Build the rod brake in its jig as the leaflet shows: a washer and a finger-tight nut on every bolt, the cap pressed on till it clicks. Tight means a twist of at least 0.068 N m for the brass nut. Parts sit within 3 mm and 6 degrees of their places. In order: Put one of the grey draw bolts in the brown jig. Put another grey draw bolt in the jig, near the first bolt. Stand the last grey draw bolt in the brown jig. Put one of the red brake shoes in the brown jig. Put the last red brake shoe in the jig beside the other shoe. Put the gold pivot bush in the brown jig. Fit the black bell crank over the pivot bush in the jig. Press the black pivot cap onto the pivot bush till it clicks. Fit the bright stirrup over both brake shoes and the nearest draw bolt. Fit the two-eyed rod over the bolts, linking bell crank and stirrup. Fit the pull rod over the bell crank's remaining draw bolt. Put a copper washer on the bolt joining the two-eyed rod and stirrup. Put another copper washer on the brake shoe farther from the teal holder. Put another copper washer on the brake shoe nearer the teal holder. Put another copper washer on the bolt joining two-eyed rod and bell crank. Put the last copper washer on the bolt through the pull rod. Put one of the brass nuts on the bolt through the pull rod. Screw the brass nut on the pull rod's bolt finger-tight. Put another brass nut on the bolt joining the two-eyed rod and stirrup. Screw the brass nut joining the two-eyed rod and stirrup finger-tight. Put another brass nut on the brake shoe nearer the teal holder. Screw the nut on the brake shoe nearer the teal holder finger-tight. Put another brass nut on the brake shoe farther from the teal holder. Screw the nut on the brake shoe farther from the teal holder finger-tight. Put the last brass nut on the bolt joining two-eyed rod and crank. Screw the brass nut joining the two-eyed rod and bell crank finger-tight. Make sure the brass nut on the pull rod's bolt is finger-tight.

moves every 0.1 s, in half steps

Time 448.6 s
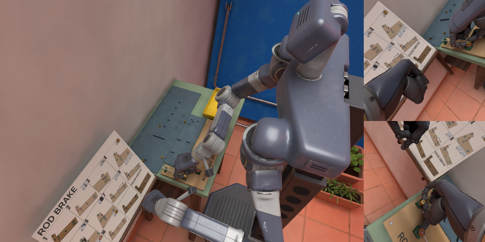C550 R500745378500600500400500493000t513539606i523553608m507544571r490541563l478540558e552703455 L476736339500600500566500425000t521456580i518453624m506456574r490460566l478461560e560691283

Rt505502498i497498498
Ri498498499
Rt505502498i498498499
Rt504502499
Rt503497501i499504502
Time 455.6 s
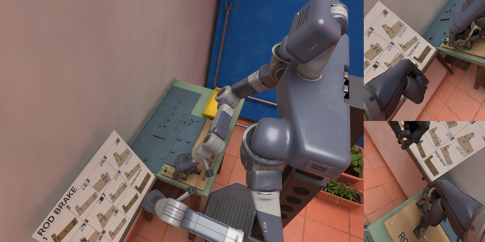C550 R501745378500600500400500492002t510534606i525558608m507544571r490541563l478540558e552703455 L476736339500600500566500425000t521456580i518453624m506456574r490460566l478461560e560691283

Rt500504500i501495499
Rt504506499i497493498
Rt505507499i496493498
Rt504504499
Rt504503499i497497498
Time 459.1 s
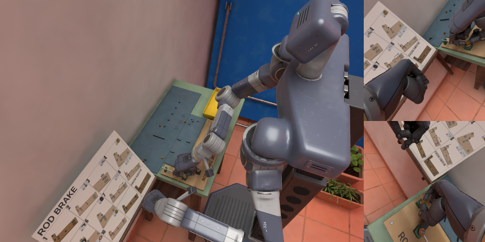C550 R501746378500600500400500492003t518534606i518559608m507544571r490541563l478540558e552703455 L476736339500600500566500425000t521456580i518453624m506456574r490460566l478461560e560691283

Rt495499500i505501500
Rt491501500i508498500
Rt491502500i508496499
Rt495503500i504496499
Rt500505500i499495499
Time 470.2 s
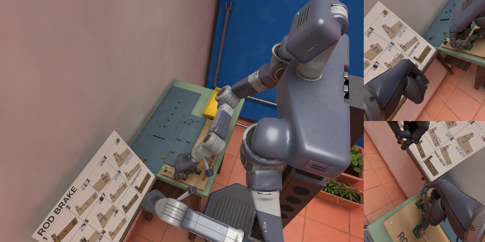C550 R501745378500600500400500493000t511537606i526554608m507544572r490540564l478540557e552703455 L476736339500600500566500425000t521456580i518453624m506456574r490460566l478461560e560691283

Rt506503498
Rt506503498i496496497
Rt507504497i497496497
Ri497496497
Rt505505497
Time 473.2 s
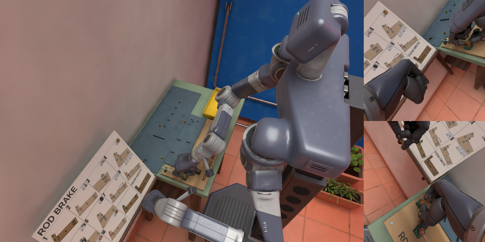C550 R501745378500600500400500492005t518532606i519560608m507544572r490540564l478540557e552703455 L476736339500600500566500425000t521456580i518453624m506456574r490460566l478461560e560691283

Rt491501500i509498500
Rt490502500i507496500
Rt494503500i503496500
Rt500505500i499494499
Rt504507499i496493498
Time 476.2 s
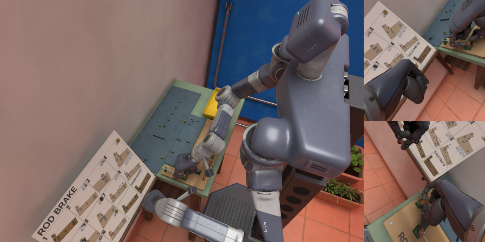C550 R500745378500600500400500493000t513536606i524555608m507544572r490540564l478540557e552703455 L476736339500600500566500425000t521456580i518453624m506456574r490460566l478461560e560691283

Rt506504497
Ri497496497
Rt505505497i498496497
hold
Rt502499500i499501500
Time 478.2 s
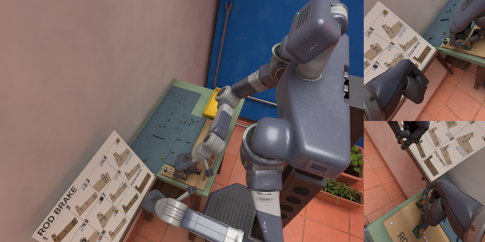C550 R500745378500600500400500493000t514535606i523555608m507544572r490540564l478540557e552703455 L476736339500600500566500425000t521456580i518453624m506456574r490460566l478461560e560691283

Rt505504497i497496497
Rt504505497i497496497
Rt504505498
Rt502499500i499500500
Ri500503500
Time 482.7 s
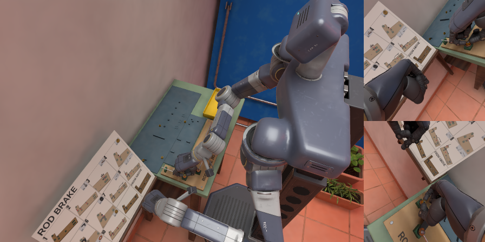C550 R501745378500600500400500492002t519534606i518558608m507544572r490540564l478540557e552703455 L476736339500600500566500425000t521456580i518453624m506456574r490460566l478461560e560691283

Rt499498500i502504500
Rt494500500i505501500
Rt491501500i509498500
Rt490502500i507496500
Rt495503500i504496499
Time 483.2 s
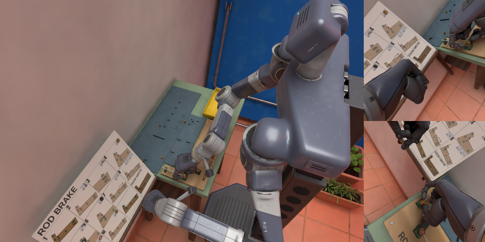C550 R501745378500600500400500493003t510533606i526558608m507544572r490540564l478540557e552703455 L476736339500600500566500425000t521456580i518453624m506456574r490460566l478461560e560691283

Rt500505500i499494499
Rt504507499i496493498
Rt505507499i496493498
Rt505504499i497496498
Rt505503498
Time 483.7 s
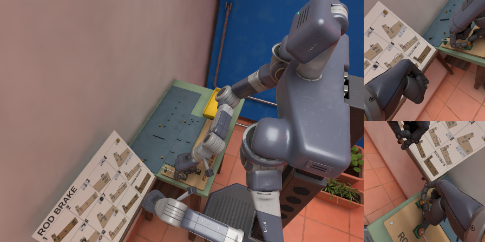C550 R501745378500600500400500493000t510538606i525554608m507544572r490540564l478540557e552703455 L476736339500600500566500425000t521456580i518453624m506456574r490460566l478461560e560691283

Rt505503498i496496497
Rt505503498
Rt506503498i496496497
Rt506504497
Rt506504497i498496497
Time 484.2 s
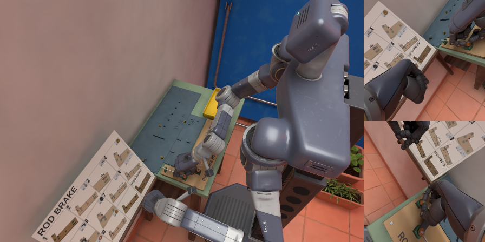C550 R501745378500600500400500493000t516535606i521555609m507544572r490540564l478540557e552703455 L476736339500600500566500425000t521456580i518453624m506456574r490460566l478461560e560691283

R503500501i499496497
hold
Rt502499500i499502500
Rt502497500i499505500
Rt500497500i500505500
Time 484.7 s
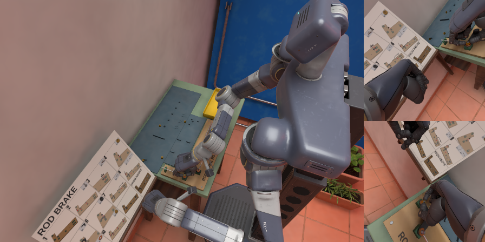C550 R501745378500600500400500492003t519533606i519559608m507544572r490540564l478540557e552703455 L476736339500600500566500425000t521456580i518453624m506456574r490460566l478461560e560691283

Rt496499500i503502500
Rt492501500i507499500
Rt490502500i508496499
Rt493503500
Rt498504500i501495499
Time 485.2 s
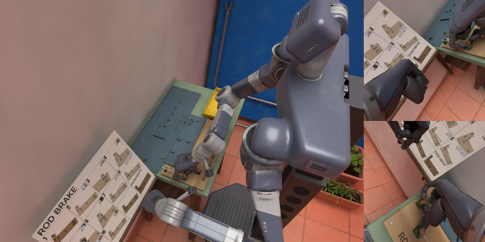C550 R501745378500600500400500493001t508535606i527557607m507544572r490540564l478540557e552703455 L476736339500600500566500425000t521456580i518453624m506456574r490460566l478461560e560691283

Rt503506499i498494499
Rt505507498i496493498
Rt505504499
hold
Ri496496498
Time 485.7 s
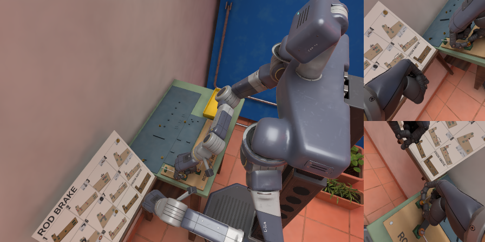C550 R500745378500600500400500493000t511537606i526554608m507544572r490540564l478540557e552703455 L476736339500600500566500425000t521456580i518453624m506456574r490460566l478461560e560691283

Rt505503498
Rt506503498
Rt507503497i497496497
Ri496496497
Rt506505497
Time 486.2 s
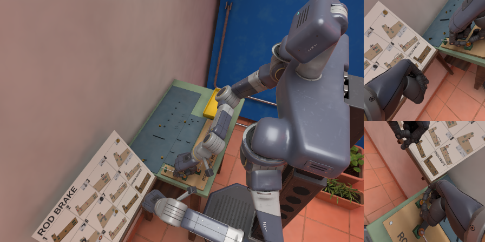C550 R500745378500600500400500493000t516535606i520555608m507544572r490540564l478540557e552703455 L476736339500600500566500425000t521456580i518453624m506456574r490460566l478461560e560691283

hold
Rt502499500i500501500
Rt501498500i499504500
Rt501497500i500505500
Rt498498500i502503500
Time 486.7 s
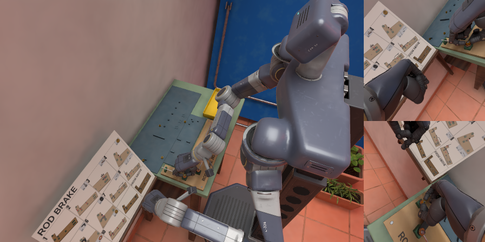C550 R501745378500600500400500492004t519533606i518560608m507544572r490540564l478540557e552703455 L476736339500600500566500425000t521456580i518453624m506456574r490460566l478461560e560691283

Rt493500500i506501500
Rt490502500i508497500
Rt491503500i507497500
Rt496503500i503495499
Rt501505499i499494498
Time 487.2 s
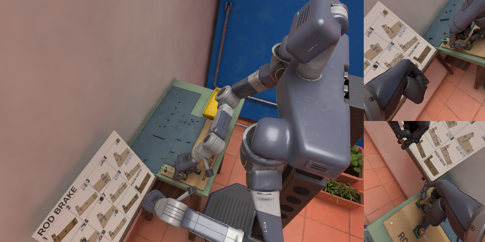C550 R501745378500600500400500493001t508535606i527557608m507544572r490540564l478540557e552703455 L476736339500600500566500425000t521456580i518453624m506456574r490460566l478461560e560691283

Rt505507499i496493498
Rt506505499i496494498
hold
Ri497496498
Rt505503498
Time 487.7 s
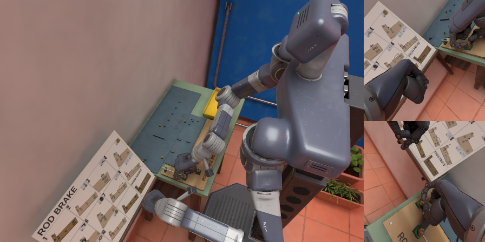C550 R500745378500600500400500493000t511537606i525554608m507544572r490540564l478540557e552703455 L476736339500600500566500425000t521456580i518453624m506456574r490460566l478461560e560691283

Rt506503498i497496497
Ri496496497
Rt506504497
Rt506504497i497496497
hold
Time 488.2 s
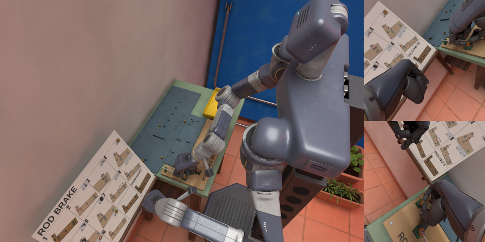C550 R501745378500600500400500493000t517535606i520555608m507544572r490540564l478540557e552703455 L476736339500600500566500425000t521456580i518453624m506456574r490460566l478461560e560691283

Rt503499500i499500499
Ri499503500
Rt501497500i499505500
Rt499498500i501504500
Rt495499500i504502500
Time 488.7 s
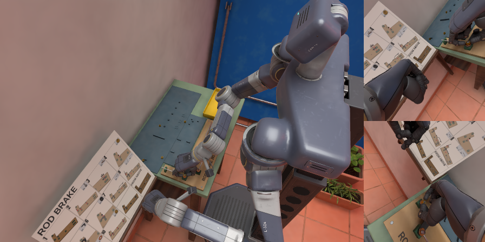C550 R501745378500600500400500492005t518532606i519560608m507544572r490540564l478540557e552703455 L476736339500600500566500425000t521456580i518453624m506456574r490460566l478461560e560691283

Rt492501500i508498500
Rt490502500i508496500
Rt494503500
Rt499504500i500495499
Rt504506499i497493498
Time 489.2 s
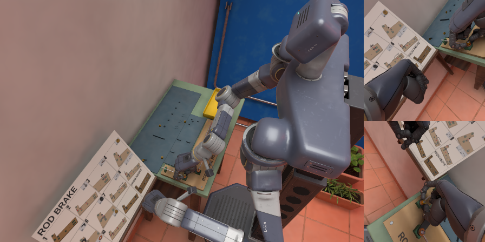C550 R501745378500600500400500493000t509536606i527555608m507544572r490540564l478540557e552703455 L476736339500600500566500425000t521456580i518453624m506456574r490460566l478461560e560691283

Rt505507498i495493497
Rt505504499
Ri497496498
Rt505503498
Rt506503498i497496498
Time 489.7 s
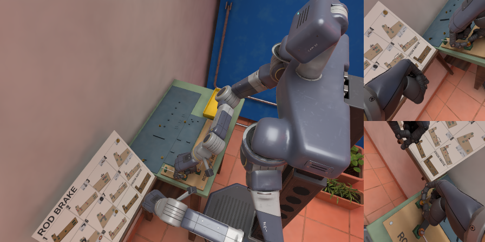C550 R500745378500600500400500493000t511537606i525554608m507544572r490540564l478540557e552703455 L476736339500600500566500425000t521456580i518453624m506456574r490460566l478461560e560691283

Ri496496497
Rt507504497i496496497
Ri497496497
Rt505505497
Rt504505497
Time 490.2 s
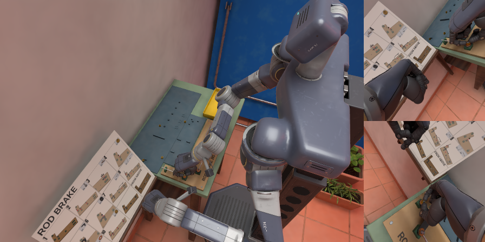C550 R501745378500600500400500493000t517535606i519556608m507544572r490540564l478540557e552703455 L476736339500600500566500425000t521456580i518453624m506456574r490460566l478461560e560691283

Rt502499500i499502500
Rt502498499i499505499
Rt501497500
Rt497498500i503503500
Rt493500500i507499500
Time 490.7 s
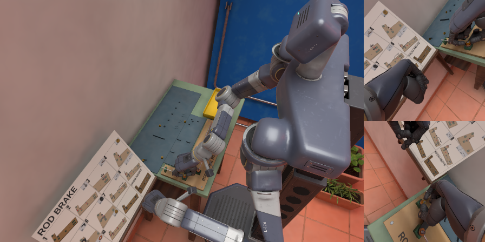C550 R501745378500600500400500492005t517532606i520560608m507544572r490540564l478540557e552703455 L476736339500600500566500425000t521456580i518453624m506456574r490460566l478461560e560691283

Rt490502500i509497500
Rt492503500i506496500
Rt497503500i502495500
Rt502505499i498494499
Rt505507499i496493498
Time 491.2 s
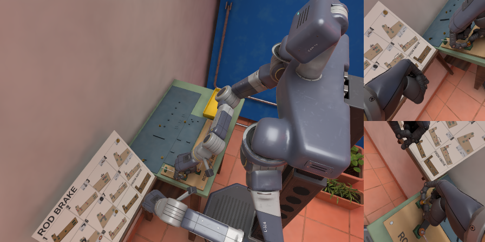C550 R501745378500600500400500493000t510537605i526554607m507544572r490540564l478540557e552703455 L476736339500600500566500425000t521456580i518453624m506456574r490460566l478461560e560691283

Rt505505499i496495498
R503500501
Rt505503499e494496502
Ri497496497
Rt506503498i496496497
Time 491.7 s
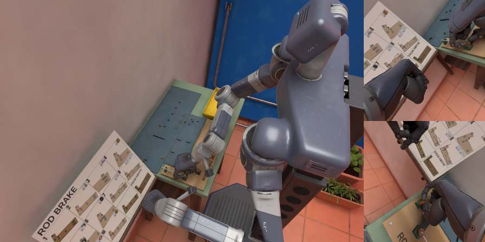C550 R500745379500600500400500493000t511537606i524554608m507544572r490540564l478540557e551702456 L476736339500600500566500425000t521456580i518453624m506456574r490460566l478461560e560691283

Rt506503498
Rt507503498i497497498
hold
Rt507504498i499497498
Rt504499500i499502500
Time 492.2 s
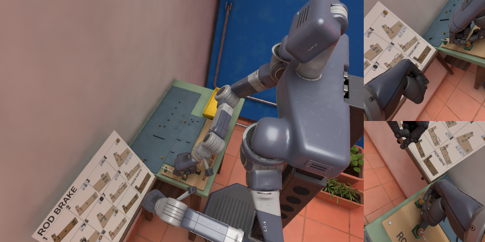C550 R500745379500600500400500493000t515535606i519554607m507544572r490540564l478540557e551702456 L476735339500600500566500425000t521456580i518453624m506456574r490460566l478461560e560691283

Rt504498499i499505500
Rt503497499i499506500
Rt500498499i501504500
R503498501t495499500i505501500
Rt491501500i508498500
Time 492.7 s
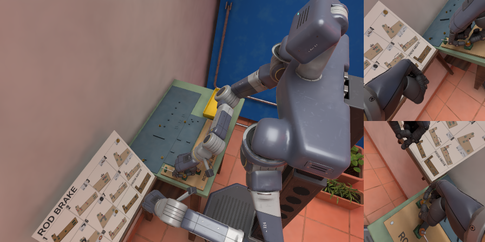C550 R501745378500600500400500492005t517532605i520560608m507544572r490540564l478540557e551703456 L476736339500600500566500425000t521456580i518453624m506456574r490460566l478461560e560691283

Rt491502500i508497500
Rt495503500i504496500
Rt500505500i500494499
Rt504507499i496493498
Rt505507499i496493498
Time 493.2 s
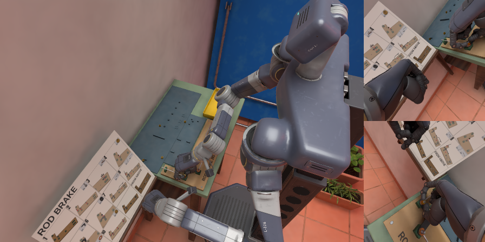C550 R501745378500600500400500493000t510538605i526553607m507544572r490540564l478540557e551703456 L476736339500600500566500425000t521456580i518453624m506456574r490460566l478461560e560691283

Rt504503500i497496499
Rt505503499i497496498
hold
Rt505503498i496496497
Rt505503497i496496497
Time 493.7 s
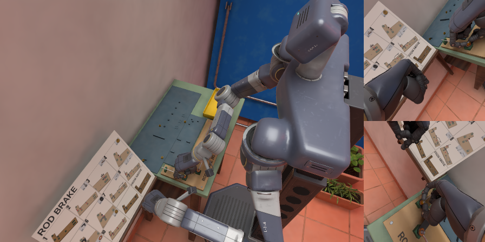C550 R501745378500600500400500493000t513536606i523555608m507544572r490540564l478540557e551702456 L476736339500600500566500425000t521456580i518453624m506456574r490460566l478461560e560691283

R503500501t506503497i496496497
Rt506504497
hold
Rt504505498i500496498
Rt502499500i499503500
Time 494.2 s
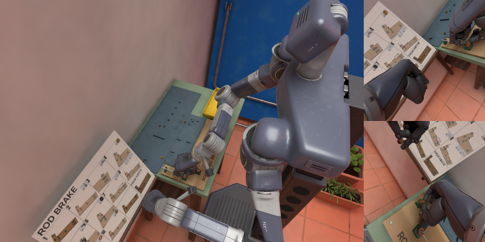C550 R501745379500600500400500493000t517535606i519555608m507544572r490540564l478540557e551702456 L476736339500600500566500425000t521456580i518453624m506456574r490460566l478461560e560691283

Rt502497500i499505500
Rt501497500i500505500
Rt497499500i504502500
Rt492501500i507499500
Rt490502500i508497500
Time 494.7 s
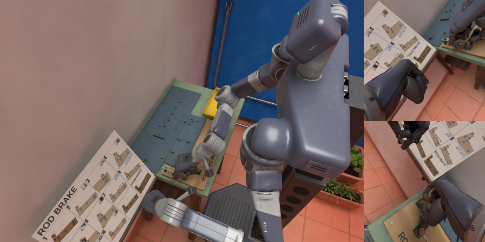C550 R501745378500600500400500492004t515533606i523560608m507544572r490540564l478540557e551702456 L476736339500600500566500425000t521456580i518453624m506456574r490460566l478461560e560691283

Rt493503500i505496500
Rt498504500i501495499
Rt503506499i497494498
Rt505507498i496493497
Rt505504499i497495498
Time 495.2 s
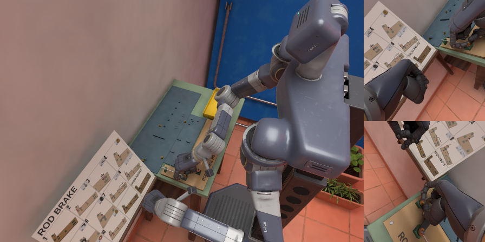C550 R501745378500600500400500493000t510538606i526554608m507544572r490540564l478540557e551702456 L476736339500600500566500425000t521456580i518453624m506456574r490460566l478461560e560691283

hold
Ri497496498
Rt505503498i496496497
hold
Rt505503498i496496497
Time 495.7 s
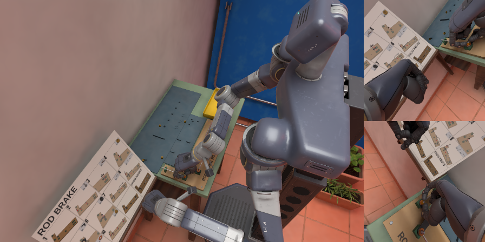C550 R501745378500600500400500493000t513536606i523555608m507544572r490540564l478540557e551702456 L476736339500600500566500425000t521456580i518453624m506456574r490460566l478461560e560691283

Rt505504498
Rt505504497
Ri499496497
Rt502499499i499501499
Rt501498499i500504499
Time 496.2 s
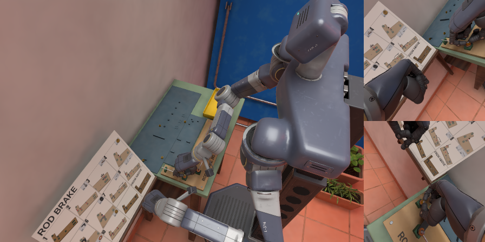C550 R501745378500600500400500492000t516535605i520556608m507544572r490540564l478540557e551702456 L476736339500600500566500425000t521456580i518453624m506456574r490460566l478461560e560691283

Rt500497500i501504500
Rt498498500i503503500
Rt495500501i505500500
Rt493501501i507498500
Rt493502500i505497500
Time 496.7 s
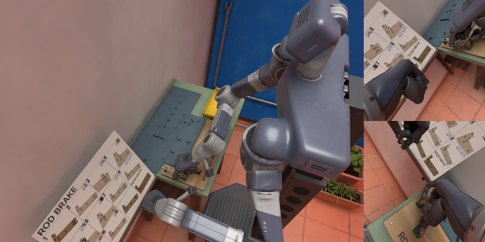C550 R501745378500600500400500492003t512533606i525559608m507544572r490540564l478540557e551702456 L476736339500600500566500425000t521456580i518453624m506456574r490460566l478461560e560691283

Rt497503500i502496500
Rt501505499i498494499
Rt505507499i496493498
Rt505505499i496494498
hold
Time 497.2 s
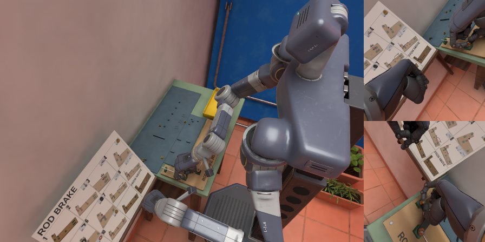C550 R501745378500600500400500493000t510538606i526554608m507544572r490540564l478540557e551702456 L476736339500600500566500425000t521456580i518453624m506456574r490460566l478461560e560691283

Rt504503499
hold
hold
Rt504503498i497496497
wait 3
Rt501499500i500500499
